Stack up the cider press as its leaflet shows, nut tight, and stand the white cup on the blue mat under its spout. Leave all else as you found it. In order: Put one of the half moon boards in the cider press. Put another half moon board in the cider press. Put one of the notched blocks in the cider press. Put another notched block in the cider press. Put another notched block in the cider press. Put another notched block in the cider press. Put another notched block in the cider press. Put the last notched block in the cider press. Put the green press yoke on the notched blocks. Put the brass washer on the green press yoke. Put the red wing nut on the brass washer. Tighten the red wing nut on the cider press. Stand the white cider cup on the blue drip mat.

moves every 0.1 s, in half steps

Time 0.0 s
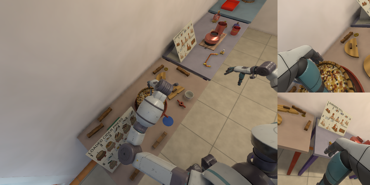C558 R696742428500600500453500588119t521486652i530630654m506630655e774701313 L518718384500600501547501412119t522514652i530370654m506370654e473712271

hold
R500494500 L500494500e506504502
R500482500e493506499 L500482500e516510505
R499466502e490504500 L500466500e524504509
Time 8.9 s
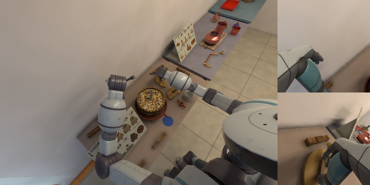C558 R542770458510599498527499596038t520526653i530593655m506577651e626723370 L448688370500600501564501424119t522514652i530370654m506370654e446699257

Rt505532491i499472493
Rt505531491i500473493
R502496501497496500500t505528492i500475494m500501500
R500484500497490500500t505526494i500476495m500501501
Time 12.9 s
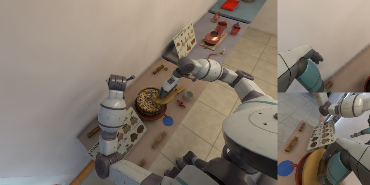C558 R535707370494600508418499443038t522527653i530593655m506577652e664691385 L448688371500600501564501424119t522514652i530370654m506370654e446699257

R433534459500478503500t504525494i499474494m500499500
R435546476499486502500
R446546491500494500500
R460538496
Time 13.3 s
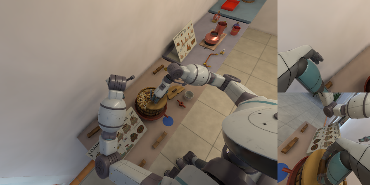C558 R522716366493600507424500435038t522527653i530593655m506576652e649700385 L448688371500600501564501424119t522514652i530370654m506370654e446699257

R476522499
R490508500
hold
Rt504524494i499475494m500501500
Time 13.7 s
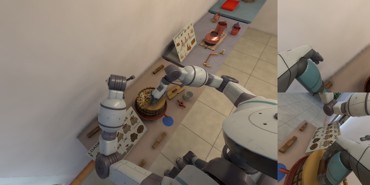C558 R520718366493599507423499436038t522527653i530593655m506576652e646702384 L448688371500600501564501424119t522514652i530370654m506370654e446699257

hold
R497500508499500502500
R492502519
R490504523499500502500
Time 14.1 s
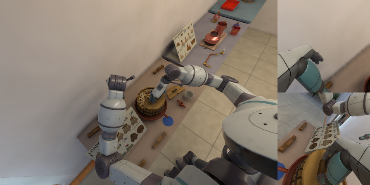C558 R519719368492599507424498436038t522527653i529593655m506577652e646702384 L448688371500600501564501424119t522514652i530370654m506370654e446699257

R489506517t504526494i500474494m500499500
R492506507
R496508502
R500512500
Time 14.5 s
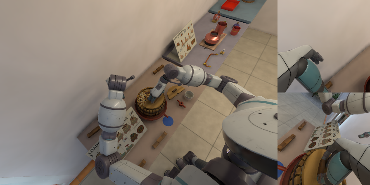C558 R518720370492599506424498436038t522527653i530593655m506576652e645703384 L448688371500600501564501424119t522514652i530370654m506370654e446699257

R501516498t503525494
R501518498
R502520497t503524494i500475494m500501500
R502516497
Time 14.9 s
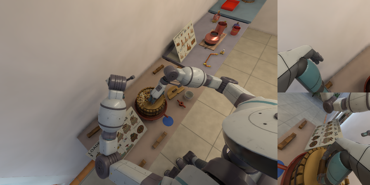C558 R518725369492599506423498436038t522527653i530593655m506577652e646704383 L448688371500600501564501424119t522514652i530370654m506370654e446699257

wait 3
R500500500t503519496i499481496
Rt501506499i499493499
Rt500499500i500501500
Rm500501500
Ri500501500m500502500
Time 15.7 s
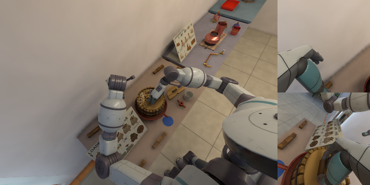C558 R518725369492599507423498436041t522525653i530595655m506577652e647704383 L448688371500600501564501424119t522514652i530370654m506370654e446699257

Rt500499500m500502500
Rt500497500i500502500m500504500
Rt500494500i500506500m500510501
Rt500492500i500509499m500517502
Rt500491500i500509499m500519502
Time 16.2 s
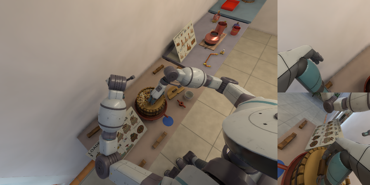C558 R518725369492599507423498436055t521519653i530601655m506588653e647704383 L448688371500600501564501424119t522514652i530370654m506370654e446699257

Rt500492500i499506499m500515501
Rt500495500i499502500
Rt500498500i500499500
Ri500498500
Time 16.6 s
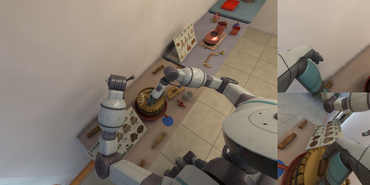C558 R518725369492599507423498436072t521512653i530605654m506603654e647704383 L448688371500600501564501424119t522514652i530370654m506370654e446699257

Ri500497500
hold
R500496500
R503478500
R507460501
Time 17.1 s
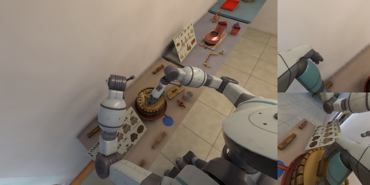C558 R518722369492599507424498436071t521512653i530604654m506603654e647704383 L448688371500600501564501424119t522514652i530370654m506370654e446699257

R520454501498502499500
R538460500497506498500
R563472504497508495500
R583490507495510493500
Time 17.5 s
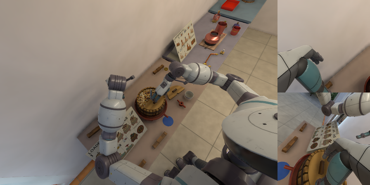C558 R526715369494600506421498438071t521512653i530604654m506603654e653699385 L448688371500600501564501424119t522514652i530370654m506370654e446699257

R593504521495510493500
R594510536495512493500
R581514559495512493500
R567518576495510496500
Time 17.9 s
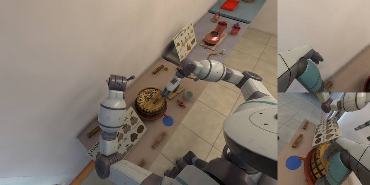C558 R545717377498600503416500445071t521512653i530604654m506603654e674689381 L448688371500600501564501424119t522514652i530370654m506370654e446699257

R553530591495510496500
R544542593498508496500
R538554587500506497500
R536564580501504498500
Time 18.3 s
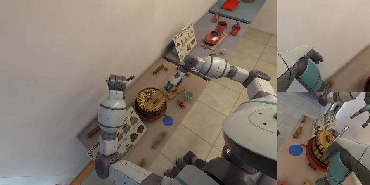C558 R556725395500600500413500450071t521512653i530604654m506603654e682685379 L448688371500600501564501424119t522514652i530370654m506370654e446699257

R536574574
R535580569501502498500
R533582565
R533582562502502501500
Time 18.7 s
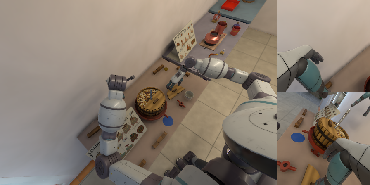C558 R564743412500600500413500452071t521512653i530604654m506603654e683687376 L448688371500600501564501424119t522514652i530370654m506370654e446699257

R530576552
R528566542501502498500
R521552532
R514538521
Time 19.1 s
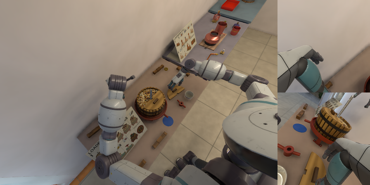C558 R570757420500600499412500452071t521512653i530604654m506603654e682692374 L448688371500600501564501424119t522514652i530370654m506370654e446699257

R507520511
hold
R500500500
hold
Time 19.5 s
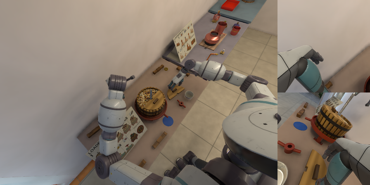C558 R570758421500600500412500452071t521512653i530604654m506603654e682692374 L448688371500600501564501424119t522514652i530370654m506370654e446699257

R498504499
R498518499
R498536499
R498546499e494514495
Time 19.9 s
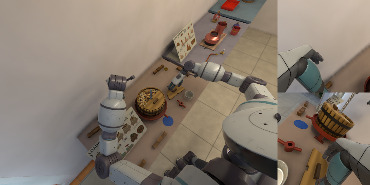C558 R570763421500600500412500452071t521512653i530604654m506603654e681694373 L448688371500600501564501424119t522514652i530370654m506370654e446699257

R500546500
R500536500
R501526498
R500512500
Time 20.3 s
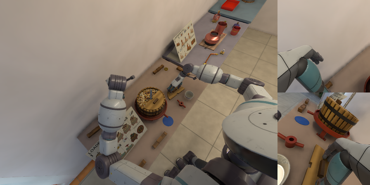C558 R570770421500600500412500452071t521512653i530604654m506603654e680697373 L448688371500600501564501424119t522514652i530370654m506370654e446699257

hold
Rt500502500i500498500m500499500
Rt500505500i500494500m500495500
Rt500509500i500491500m500492500
Rt500511500i500489500m500490500
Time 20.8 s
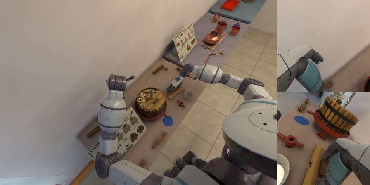C558 R570770421500600500412500452063t521516653i530599654m506599654e679697373 L448688371500600501564501424119t522514652i530370654m506370654e446699257

Rt500511500i500489500m500489500
Rt500510500i500489500m500489500
Rt500505500i500501500m500496500
Rt500497500m500496501
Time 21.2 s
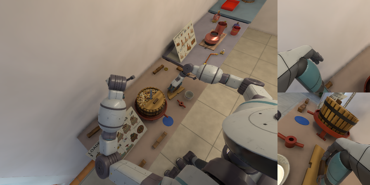C558 R570770421500600500412500452046t521523654i530592655m506587654e679697373 L448688371500600501564501424119t522514652i530370654m506370654e446699257

Rt501506499i500494499m500499500
Rt502518496i500483497m500495498
Rt503531493i500476495m500492497
Rt503534491i499475494m500492497
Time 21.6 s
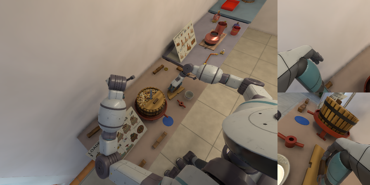C558 R570770421500600500412500452042t521525653i530592655m506582653e679697373 L448688371500600501564501424119t522514652i530370654m506370654e446699257

Rt504534491i499474493m500494498
Ri499472493m500496499
R500502500
hold
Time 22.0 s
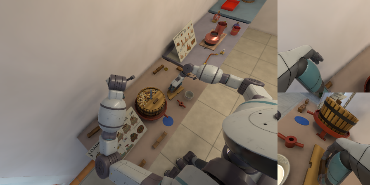C558 R570770421500600500412500452037t519526653i531592655m506575651e679697372 L448688371500600501564501424119t522514652i530370654m506370654e446699257

Rt506531492i499473494
R500498500t506528493i499475494m500501501 L500496500t500499500i500501500m500502500
R500482500t505527494i498476495m500502501 L501480498499500502500t500495501i500505501m500505500
R500458500t505525494i498476495 L505460497496500502500t500492501i500508501m500508500
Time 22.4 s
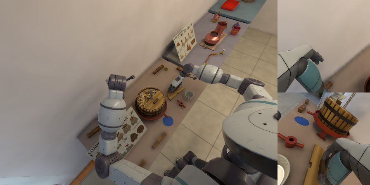C558 R570770421500600500412500452037t520527653i531593655m506575651e680697373 L448687371500600501564501424119t522513652i530372654m506371654e445698257

R499432502t505523495i498477495 L514456488493500502500t500490501i500510501m500510500
R499416502t505521495i499477495m500502500 L526468477491500505500t500490500i500510500m500511500e481462508
R494402501500498500500t504520495i500478495 L543492462489502507500t500490500i500510500m500511500e466456481
R489392501502496501500t503520496i500477495 L554510448491502508500t499489500i500510500m500511500e459452462
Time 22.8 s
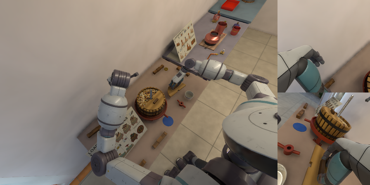C558 R570755421500600500412500452038t521527653i530594655m506578652e683690375 L452680367497600496564499424096t522500653i530385655m506383654e441690259

R478392503503494500500t503522495i499475494 L564532438492504507500t500489500i500510500m500511500e457454448
R467398507504494501500t504526494i499474494m500498500 L571542433492506504500t500489500i500511500m500511500e458448444
R451404510504492501500t504527493 L572548432492504501500t500489500i500510500m500511500e460444448
R439412510506492502500 L572552432492502501500t500490500i500511500m500511500e465442457
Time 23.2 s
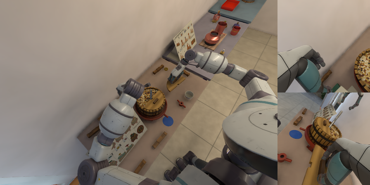C558 R563730422499600504415501448038t521527653i530593655m506577652e678685381 L468688352490599490562498421066t522486653i530399655m506399654e432680248

R427424506504494501500 L573556433493500499500t500491500i500505500m500505500e470444466
R419430499502496501500t504525494 L572556435494498498500t500498500i500505500m500505500e476444476
R411440490499498502500 L571560436494496495500t500498500e480448487
R405450481496498502500t504524494i499476494m500501500 L570564441494496495500m500501500e486450499
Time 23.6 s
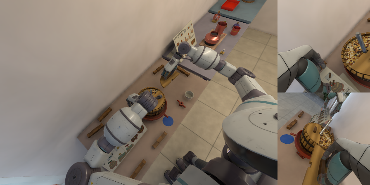C558 R548717423498600506416502445038t521527653i530593655m506576652e662687388 L481698340490598486562496422052t522479653i530406655m506406654e427668243

R403464471495498503500 L569572445495494496500t500490499i500507499m500503499e491460511
R402476463496498502500 L567576451495494496500t500498500i500501500m500501500e498476522
R404492454496496499500 L565582457495494496500e508504532
R405498450496494499500 L561584464496492499500e512512543
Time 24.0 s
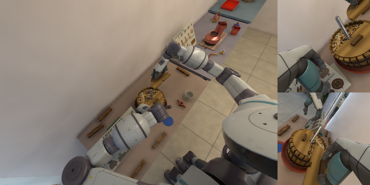C558 R525710415498600502418499443038t521527653i530593655m506577652e643691392 L497716327492598482566492425046t521475653i530409655m506408654e427664247

R405506445498494499500t505525494i499475494 L560590469496492499500e518522548
R409510441498492499500 L559590470496494499500e524536544
R416518436498490499500 L559592470497494500500e526534548
R424522432500490500500 L558590469497494500500e530540549
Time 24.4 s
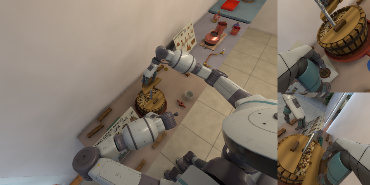C558 R508712404500600500421500439038t521527653i530593655m506577652e625695392 L508733321493598479569490429047t521476653i530408655m506408654e432670257

R445522431500492500500 L560586466499496502500e536556539
R464524433500494500500 L562584460e540574527
R484518444 L559568460500498500500e538566520
R495516458 L553556463e534558515
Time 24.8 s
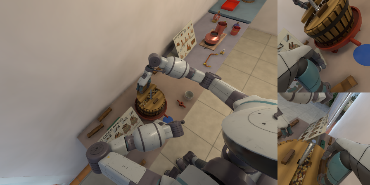C558 R497717390500600500424500435038t522527653i530593655m506577652e617699390 L520751314493597478571490431047t521476653i530408655m506408654e439683264

R500506477 L542540470e528544510
L531530476
L516516487
R500500500
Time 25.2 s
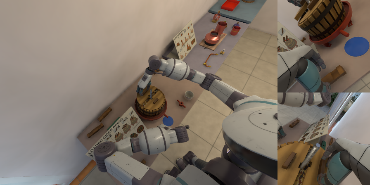C558 R496719386500600500424500435038t522526653i530593655m506577652e618700389 L529760308493597478572490431047t521476653i530408655m506408654e444690265

hold
hold
R510500497497500500500 L503518500
R518500494 L503536500
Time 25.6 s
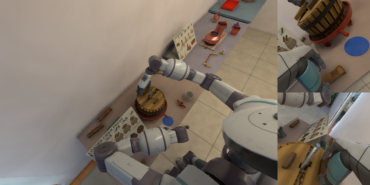C558 R497719386500600499424500435038t522526653i530593655m506577652e619700389 L529761308493597478572490431047t521476653i530408655m506408654e444691265

R518502494 L503546500e508516499
R512504494 L503544500e507512501
R507508495 L500536500
R501510498 L500524500t500499500i500503500m500502500
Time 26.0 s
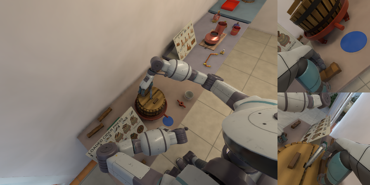C558 R500720384500600499424499435038t522526653i530593655m506577652e622701388 L529769308493597478572490431047t521476653i530408655m506408654e446694264

R498514499 L498512499500500500500t500495500i500506500m500505500
R498520499 Lt500492500i500509500m500508500
R500520500 Lt500489500i500511500m500510500
R500518500 Lt500489500i500506500m500511500
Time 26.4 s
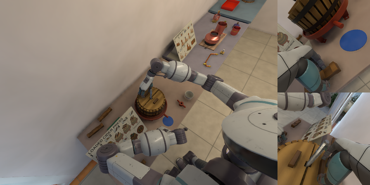C558 R500724384500600499424499435038t522526653i530593655m506577652e622703388 L529771308493597478572489431032t521469653i530417655m506416654e446695264

R500510500 Lt500495500i500507500m500505500
Lt500496498i500506498m500501499
Lt501483495i500514496m500505497
Lt503471490i500519493m500508496
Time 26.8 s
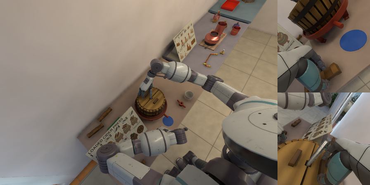C558 R500726384500600499424499435038t522526653i530593655m506577652e622703387 L529771307493597478572489431027t521467653i530421655m506419655e446695264

R500502500t503519496i499480496 L502498501t504467488i500521492m500510496
Rt501507499i500493499 L502486501500506500500t504467489i499523492m500511496
Rt500499500i500501500 L502472504500512500500
Rm500501500 L503462510500520500500e488464518
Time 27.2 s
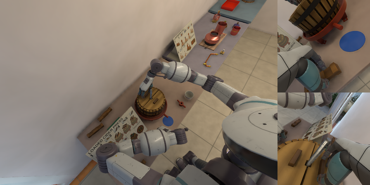C558 R500726384500600499424499435040t521525653i531594655m506577652e622703387 L529769308492597478569490428024t521465653i530421655m505420654e445693264

R500498500t500499500i500501500m500502500 L508454516497526500500e488454528
R500480503500504500500m500502500 L517440534497532500500t504469489i500522492m501510496e492446542
R502462507500508500500t500498500i500503500m500504500 L524426550497534500500t504470490e496440553
R506456518502514501500t500494500i500506500m500510502 L531420555496536499500e501434560
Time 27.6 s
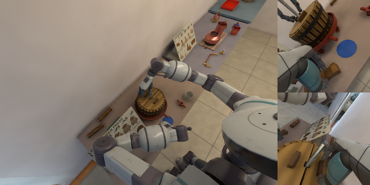C558 R500723385500600499423499437043t521524653i531595655m506579652e622702388 L532759313488597479554489417024t521465653i530421655m506420654e443682273

R511462532503520502500t500499500i499500499m500510502 L535420553496538499500t503471491i499521493e504432559
R518480555503528502500t500501500m500508502 L536424549497538500500e505432552
R523496574503534502500i499495499m500505501 L533428542497538500500e504434544
R527514588503538502500t500502500i500496500 L531432538498538499500e501434534
